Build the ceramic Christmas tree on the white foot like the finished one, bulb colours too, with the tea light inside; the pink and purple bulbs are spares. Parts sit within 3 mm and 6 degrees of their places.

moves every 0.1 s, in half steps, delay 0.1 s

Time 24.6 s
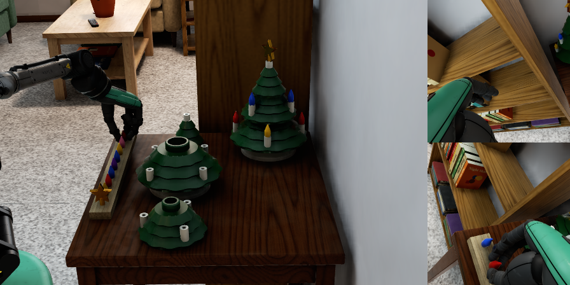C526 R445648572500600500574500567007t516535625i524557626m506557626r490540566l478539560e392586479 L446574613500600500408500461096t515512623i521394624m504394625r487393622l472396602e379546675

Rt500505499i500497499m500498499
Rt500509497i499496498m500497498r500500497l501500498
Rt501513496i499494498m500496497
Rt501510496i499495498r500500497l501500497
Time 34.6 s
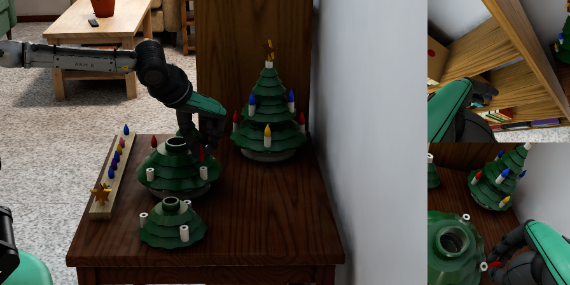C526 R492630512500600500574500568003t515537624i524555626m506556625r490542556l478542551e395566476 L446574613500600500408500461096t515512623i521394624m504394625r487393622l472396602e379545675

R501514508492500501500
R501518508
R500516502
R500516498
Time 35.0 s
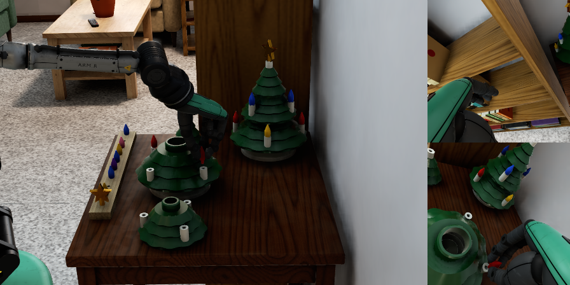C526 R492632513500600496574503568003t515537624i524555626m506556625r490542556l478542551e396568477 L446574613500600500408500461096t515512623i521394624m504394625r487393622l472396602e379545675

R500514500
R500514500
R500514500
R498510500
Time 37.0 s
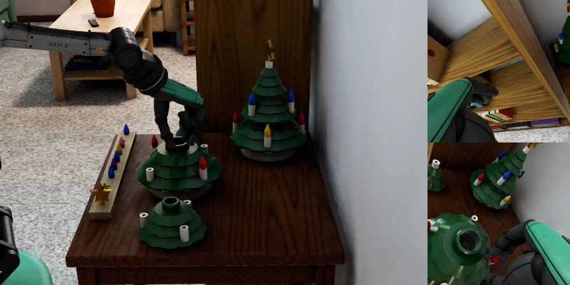C526 R480625511500600496580502560023t515528624i524566625m506566625r490541562l478540557e385554471 L446574612500600500408500461096t515512623i521394624m504394625r487393622l472396602e379545675

R396514492504518501500r500500502l501500502
R398524492502518502500r500500502
R404530493502518500500
R423538494502516500500i499500500r500500502l500499501
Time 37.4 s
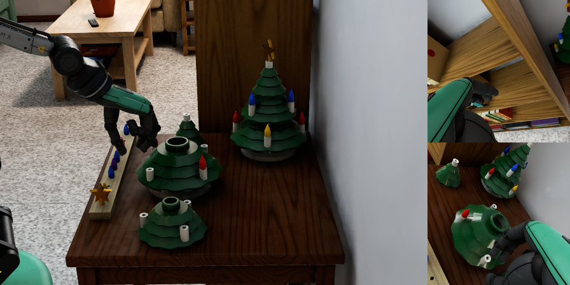C526 R458627509500600498588501548023t515528624i524566625m506566625r490540564l479540559e370537471 L446574613500600500408500461096t515512623i521394624m504394625r487393622l472396602e379545675

R441544496502514502500e485476510
R466542499502510502500
R488532502502506500500
R498520502
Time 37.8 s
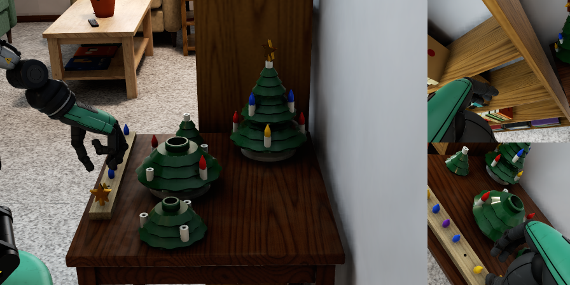C526 R445635508500600500592500539023t515528624i523566625m506566625r490540566l479539560e365531472 L446574613500600499408500461096t515512623i521394624m504394625r487393622l472396602e379546675

hold
hold
hold
R500516502
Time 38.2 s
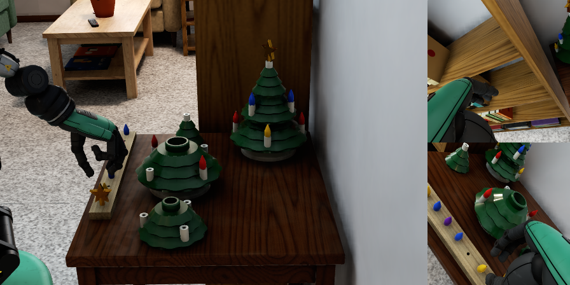C526 R444637508500600500592500538023t515528624i523566625m506566625r490540566l478539560e365534471 L446574613500600500408500461096t515512623i521394624m504394625r487393622l472396602e379546675

R503530504500500502500
R502536502
R500536502
R500532502
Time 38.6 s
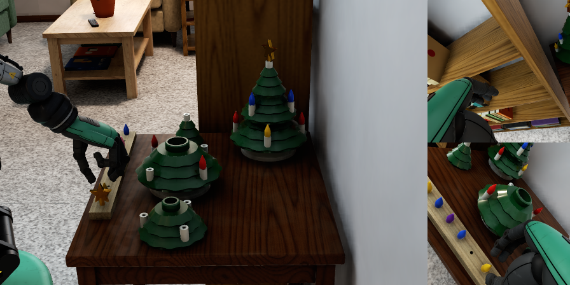C526 R445642509499600500592501538023t515528624i523566625m506566625r490540566l478539560e367539470 L446574612500600500408500461096t515512623i521394624m504394625r487393622l472396602e379546675

R498528500
R498522500
R500514500
hold
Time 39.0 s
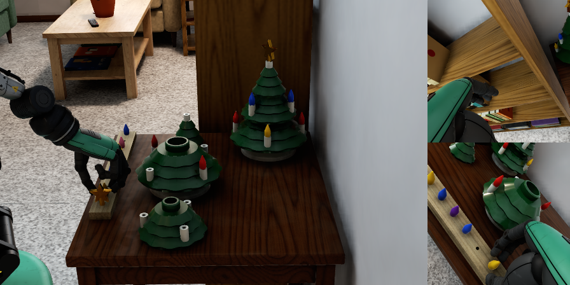C526 R445647509499600500592501538023t515528624i523566625m506566625r490540566l478539560e368544468 L446574613500600500408500461096t515512623i521394624m504394625r487393622l472396602e379546675

hold
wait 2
Rt500503500i500497500m500497500
Rt500505500i500495500m500495500
Rt500505500i500495500
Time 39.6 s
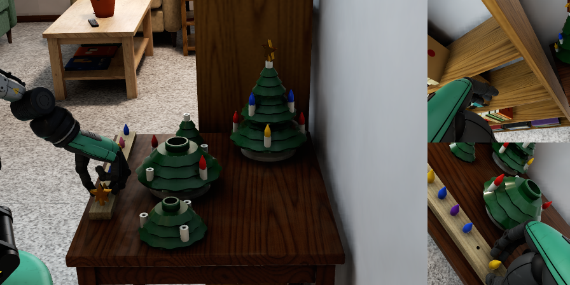C526 R445648509499600500592501538021t515529624i523565625m506565625r490540566l478539560e368544468 L446574613500600500408500461096t515512623i521394624m504394625r487393622l472396602e379546675

Rt500505500i500495500m500495500
Rt500505500i500495500m501495500
Ri500495500m501495500
Rt500505500i500494500m500495500
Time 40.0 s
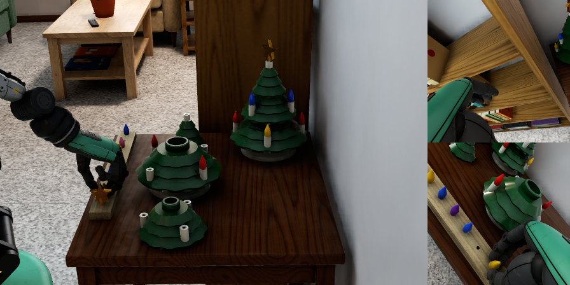C526 R445648509499600500592501538009t515535625i523559626m506559626r490540566l478539560e368544468 L446574613500600500408500461096t515512623i521394624m504394625r487393622l472396602e379546675

Rt500501500i500497500m500499500
Rt501505498i500498498m499498498r500500499
Rt501510496i499497497m500496497r500500497l501500498
R498502500t501511496i499496498
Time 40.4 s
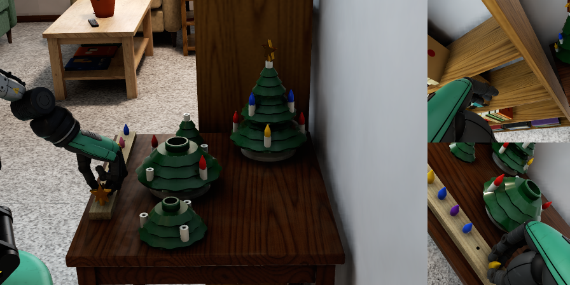C526 R445648509499600500592501538006t515536625i524557625m506557625r490540566l479539560e368544468 L446574613500600500408500461096t515512623i521394624m504394625r487393622l472396602e379546675

R498492500t501507498i499496499m500497499r500500497l501501497
R500480502500502500500r500500497l501500497
R507462505500508500500
R516448512500514500500r500500497l500500498
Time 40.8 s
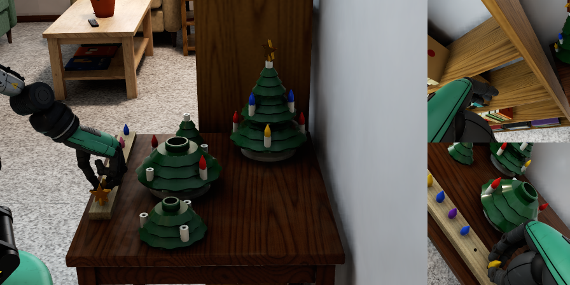C526 R445645509499600500593501537005t515537624i524557625m506557625r491540562l479539556e367542469 L446574612500600500408500461096t515512623i521394624m504394625r487393622l472396602e379546675

R534440524500520500500t500507498r500500497l500500498
R553440535500526500500
R568446543500530500500r499501497l500501498
R575452548500530500500
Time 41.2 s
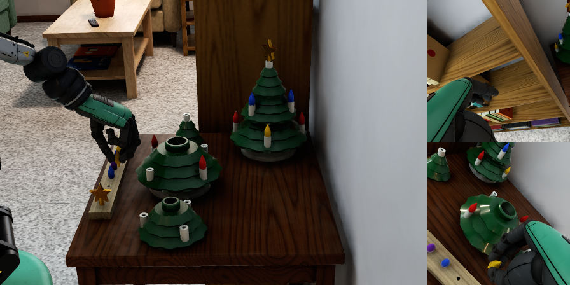C526 R454631515499600500598501521005t515537624i524557625m506557625r491540559l479539554e367542469 L446574613500600500408500461096t515512623i521394624m504394625r487393622l472396602e379546675

R579458550500528500500
R580462552500528498500r500501499l500501499
R582468551500530498500i499495498m500496498l500501499
R582476551500530498500t501509497r500501499
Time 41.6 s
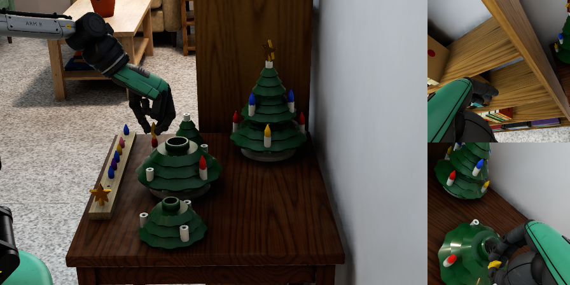C526 R471622525499600500600501500005t515537624i524557625m506557625r490541557l478541552e381553470 L446574612500600500408500461096t515512623i521394624m504394625r487393622l472396602e379546675

R582492551500528500500t501510497i499494498m500495498r500501499l500501499
R577510548500528500500
R559534536500524498500r500501499
R537550523500520498500e539532537
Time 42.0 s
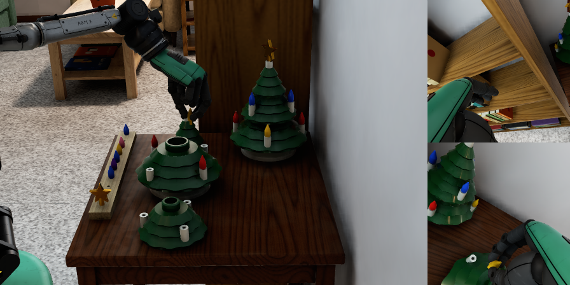C526 R488621536499600501598501479004t515537624i524556625m507556625r490542556l478542551e400568480 L446574613500600500408500461096t515512623i521394624m504394625r487393622l472396602e379546675

R515550510500514498500e521516521
R504534501500508498500
R500520498
R500508500500502500500
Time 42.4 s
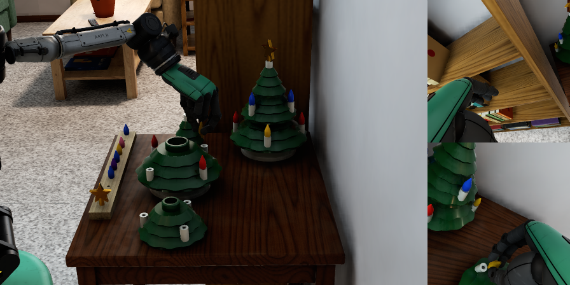C526 R491630538500600500595500470004t515537624i524556625m507556625r490543556l478542551e406573485 L446574612500600500408500461096t515512623i521394624m504394625r487393622l472396602e379546675

hold
hold
R500506500
R502512502
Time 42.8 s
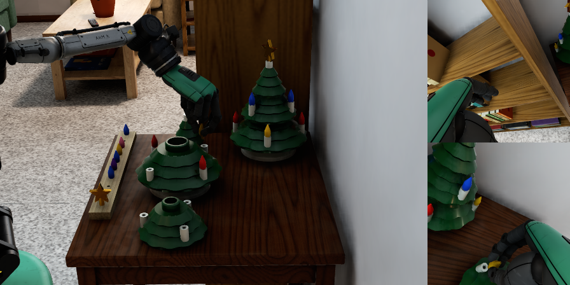C526 R491630538500600500595500470004t515537624i524556625m507556625r490543556l478542551e406574485 L446574613500600500408500461096t515512623i521394624m504394625r487393622l472396602e379546675

R502516502
R500516500
R500516500
R500516500
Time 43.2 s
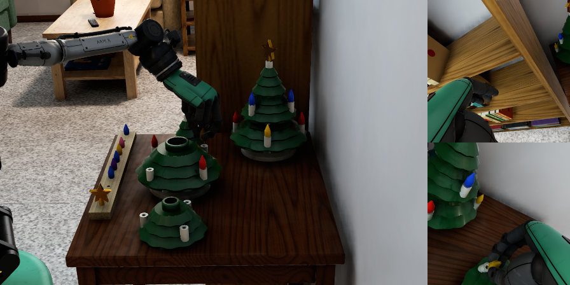C526 R492633538500600500595501470004t515537624i524556625m507556625r490543556l478542551e406575486 L446574613500600500408500461096t515512623i521394624m504394625r487393622l472396602e379546675

R500514500
R500514500
hold
hold
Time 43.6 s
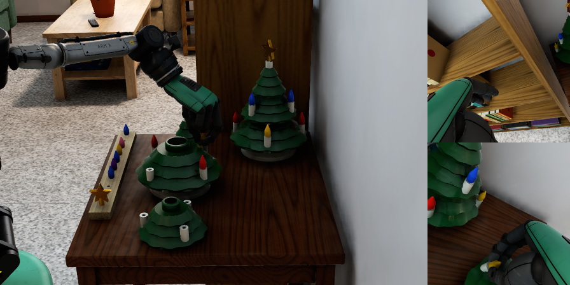C526 R492636538500600500595500470004t515537624i524556625m507557625r490543556l478542551e407576486 L446574613500600500408500461096t515512623i521394624m504394625r487393622l472396602e379546675

hold
R498502500t501505498i499497499m500498499
R500504500t500501500i500499500m500499500
Rt500499500i500501500m500501500
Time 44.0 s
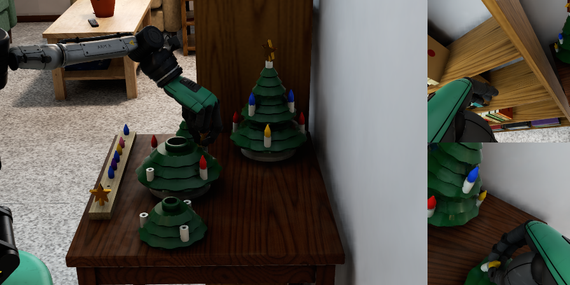C526 R492636539500600500595500470005t515537624i524557625m507557625r490543556l478542551e406576486 L446574613500600500408500461096t515512623i521394624m504394625r487393622l472396602e379546675

R500500500t500499500i500502500m500502500
R498490500t500498500i500503500m500503500
R498478500t500497500i500503500m500503500
R496464501500502498500t500493500i500507500m500508500r500499504l501498502
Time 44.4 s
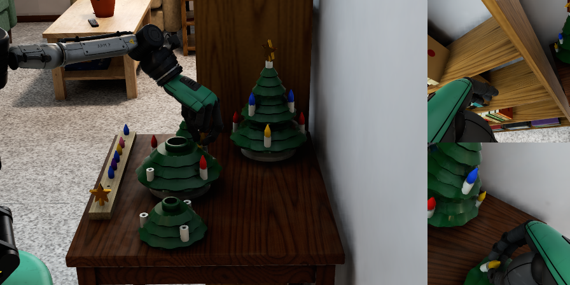C526 R492635538500600500595500470009t515535624i524559625m507559625r490543556l478542551e406575486 L446574613500600500408500461096t515512623i521394624m504394625r487393622l472396602e379546675

R488454504500504498500m500506500r500499503l500499502
R463462513500508500500r500498507l501498506
R438480521500512502500r500499504l500500504
R417498529500516502500l500499503
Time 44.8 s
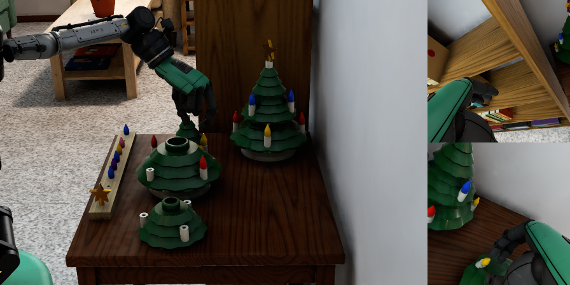C526 R486626540501600500594500465022t515529624i524566625m507565625r490541561l478540555e405573485 L446574613500600500408500461096t515512623i521394624m504394625r487393622l472396602e379546675

R404508533500518500500r500500502l500500502
R400516534500520500500r500500502
R400522534500520502500
R402528536501520504500r500500502l500500502
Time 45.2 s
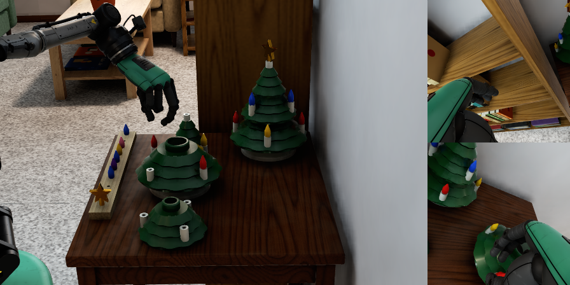C526 R467627547501600501588499453022t515528624i524566625m507566625r490541564l478540558e403573483 L446574613500600500408500461096t515512623i521394624m504394625r487393622l472396602e379546675

R404532535499518504500e514514514
R417532529498516502500r500500502e514518516
R433532523500514500500l501499501
R456532514500510502500
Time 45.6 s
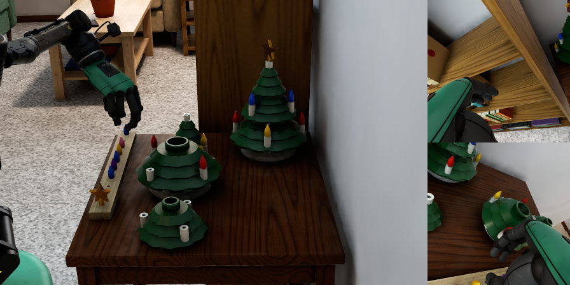C526 R448633554500600500582500442022t515528624i524566625m507566625r490541566l478540559e405576485 L446574613500600500408500461096t515512623i521394624m504394625r487393622l472396602e379546675

R479528507500506502500
R494518503
hold
hold
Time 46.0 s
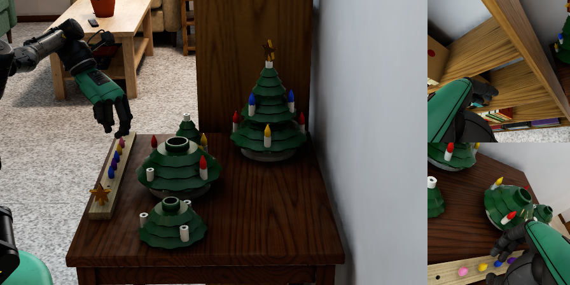C526 R443637555500600500579500439022t515528624i524566625m507566625r490541566l479539560e406580487 L446574612500600500408500461096t515512623i521394624m504394625r487393622l472396602e379546675

hold
R504516499
R508530497
R506536497500502500500
R504534499
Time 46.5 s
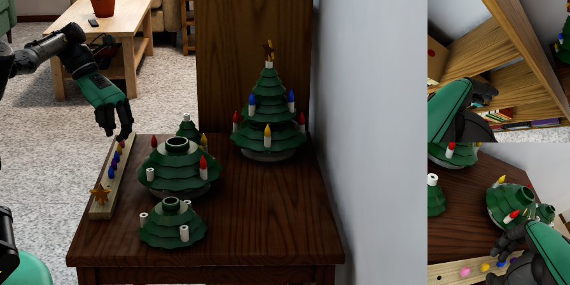C526 R444640555500600500579500439022t515528624i524566625m507566625r490541566l479539560e406581487 L446574613500600500408500461096t515512623i521394624m504394625r487393622l472396602e379546675

R500532500
R500528500
R500520500
R500512500
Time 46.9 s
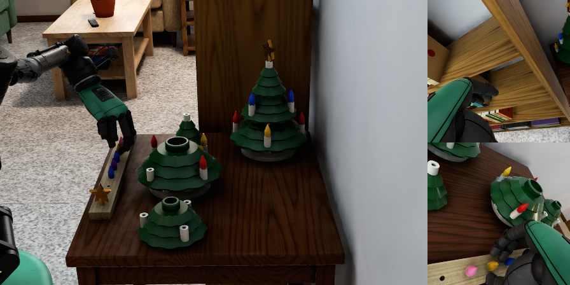C526 R445647555500600500579500438022t515528624i524566625m507566625r490541566l479539560e406583488 L446574613500600500408500461096t515512623i521394624m504394625r487393622l472396602e379546675

hold
R500504500
hold
hold
Rt500502500i499497500m500497500
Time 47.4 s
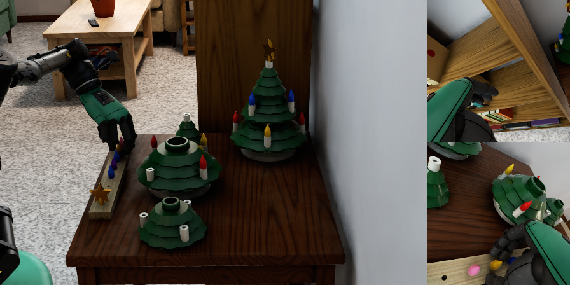C526 R445648555500600500579500438022t515528624i524566625m507566625r490541566l479539560e406584489 L446574613500600500408500461096t515512623i521394624m504394625r487393622l472396602e379546675

Rt500505500i499495500m500495500
Ri500495500m500495500
Rt500504500i500495500m500495500
Rt500504500i500495500m500495500
Rt500504500i500495500m500495500
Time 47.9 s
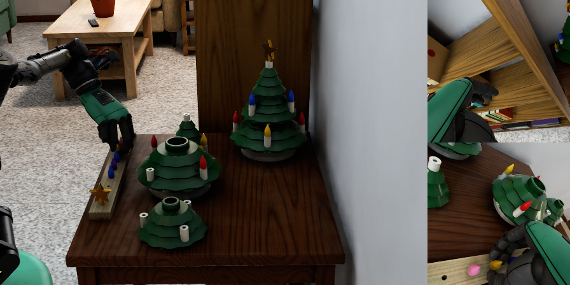C526 R445648555500600500579500438012t515533624i524560626m507560625r490541566l479539560e406584489 L446574613500600500408500461096t515512623i521394624m504394625r487393622l472396602e379546675

Rt500504500i500494500m500494500
Rt500499500i500494500m500499500
Rt500502499i500498499m499498499
Rt501507498i499498499m499496498r500500499l500501499
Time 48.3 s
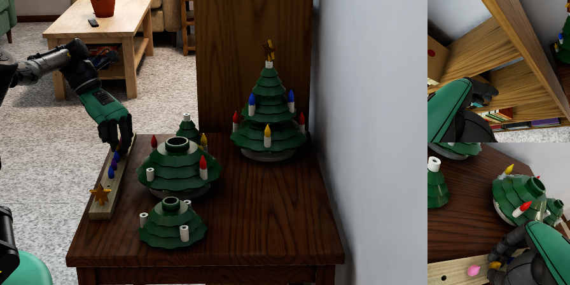C526 R445648555500600500579500438006t515534625i524555626m507557626r490541566l479539560e406584488 L446574612500600500408500461096t515512623i521394624m504394625r487393622l472396602e379546675

Rt501513496i499497498m499495497r500500497l500500497
Rt501510498i499497499m500496498l501500497
R500500500i499496498m500495498r500500497l501500497
R500490500r500500497l501501497
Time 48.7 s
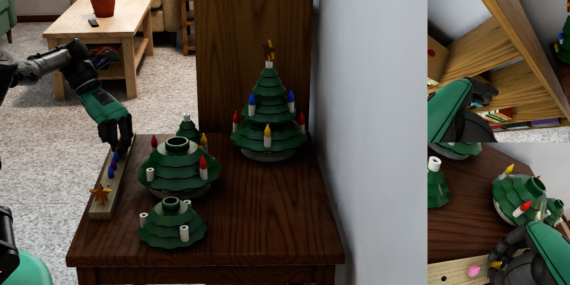C526 R445648555500600500579500438004t515536624i524555626m506556625r490541564l479539558e406584489 L446574613500600500408500461096t515512623i521394624m504394625r487393622l472396602e379546675

R500478498
R506462485r500500497l500500498
R516450468r500500497l500500498
R530448441
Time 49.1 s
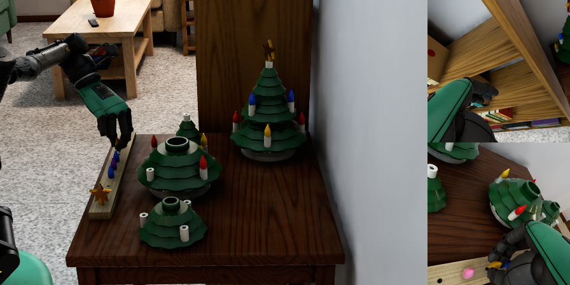C526 R445643554500600500579500438005t515536625i524555625m506556626r490541561l479540555e405581487 L446574613500600500408500461096t515512623i521394624m504394625r487393622l472396602e379546675

R538456422500498500500
R544464411t500508497r499501498l500501498
R548468409
R548472409
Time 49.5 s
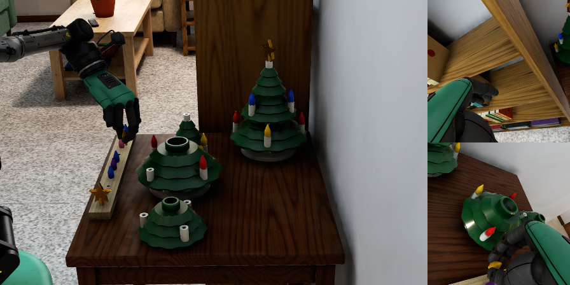C526 R453633538500600500579500439004t515536625i524555625m506556626r490541558l479540553e397569477 L446574612500600500408500461096t515512623i521394624m504394625r487393622l472396602e379546675

R546478409
R543486417r500502499l500501500
R537494430
R524508452
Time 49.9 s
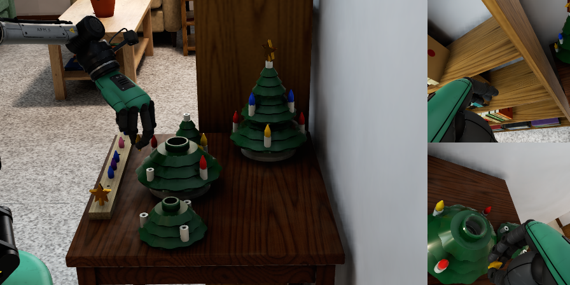C526 R463628519500600501579501439004t515536624i524555625m506556626r490542557l479541552e388558472 L446574613500600500408500461096t515512623i521394624m504394625r487393622l472396602e379546675

R511516474
R505514491
hold
hold
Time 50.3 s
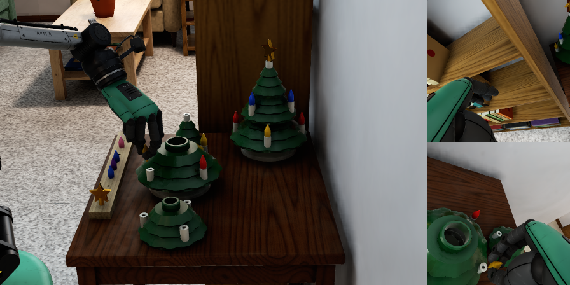C526 R466630512500600501579501439004t515536624i524555625m506556626r490543556l478542552e386557471 L446574613500600500408500461096t515512623i521394624m504394625r487393622l472396602e379546675

R498502500
hold
R502508502498500500500
R504514501
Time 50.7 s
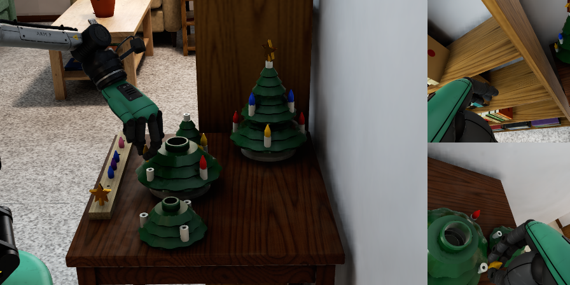C526 R466630512500600500579500439004t515536624i524555625m506556626r490543556l478542552e386557471 L446574613500600500408500461096t515512623i521394624m504394625r487393622l472396602e379546675

R504518501
R502516500
R500516500
R498514500
